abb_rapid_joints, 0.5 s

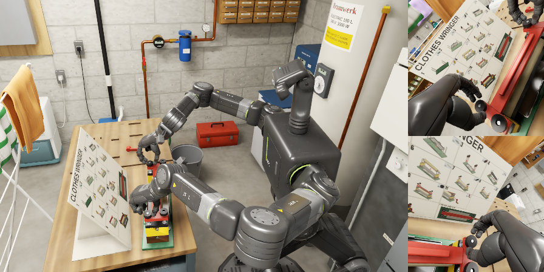R joints 102 37 -88 105 60 -92 85, 541 -149 158, 0 0 -100, 95 -32 0, 27, tips 17 25 125, 23 68 125, 7 67 125, -10 43 57, -22 42 51. L joints 120 42 -111 105 83 -51 40, 535 123 159, 0 0 -100, -89 46 0, 27, tips 16 -25 125, 24 -68 126, 6 -67 125, -10 -43 56, -22 -42 51. Torso joints 239. Base. Camera 443 808 881, -10 -84 -54, -99 10 3
T_ROB_R: MoveAbsJ [102.1,36.8,-88.1,105.2,60.1,-92.0,85.4], vmax, fine, tool0;
T_ROB_R: g_MoveTo 27.5;
T_ROB_R: Set_thumb [16.7,25.3,124.6];
T_ROB_R: Set_index [23.1,68.2,125.4];
T_ROB_R: Set_middle [6.7,67.3,125.4];
T_ROB_R: Set_ring [-10.0,42.5,56.5];
T_ROB_R: Set_little [-22.1,41.8,51.3];
T_ROB_L: MoveAbsJ [119.5,42.0,-111.1,104.7,83.2,-51.1,40.2], vmax, fine, tool0;
T_ROB_L: g_MoveTo 27.1;
T_ROB_L: Set_thumb [16.5,-25.2,124.9];
T_ROB_L: Set_index [24.5,-67.5,125.9];
T_ROB_L: Set_middle [6.0,-67.2,124.9];
T_ROB_L: Set_ring [-9.9,-42.5,56.5];
T_ROB_L: Set_little [-21.8,-41.8,51.2];
Set_torso [238.7];
Set_base [0.0,0.0,0.0];

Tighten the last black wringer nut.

T_ROB_R: MoveAbsJ [103.6,42.2,-83.5,107.3,66.2,-83.8,64.9], vmax, fine, tool0;
T_ROB_R: g_MoveTo 33.6;
T_ROB_R: Set_thumb [15.7,22.3,124.6];
T_ROB_R: Set_index [23.1,71.9,125.4];
T_ROB_R: Set_middle [6.6,70.9,125.4];
T_ROB_R: Set_ring [-10.0,40.5,63.6];
T_ROB_R: Set_little [-22.0,40.6,57.2];
T_ROB_L: MoveAbsJ [126.7,37.4,-112.9,107.7,78.3,-63.3,68.9], vmax, fine, tool0;
T_ROB_L: g_MoveTo 34.0;
T_ROB_L: Set_thumb [15.5,-22.2,123.9];
T_ROB_L: Set_index [23.4,-71.3,124.8];
T_ROB_L: Set_middle [6.0,-71.2,124.9];
T_ROB_L: Set_ring [-9.8,-40.6,64.4];
T_ROB_L: Set_little [-21.5,-39.9,58.2];
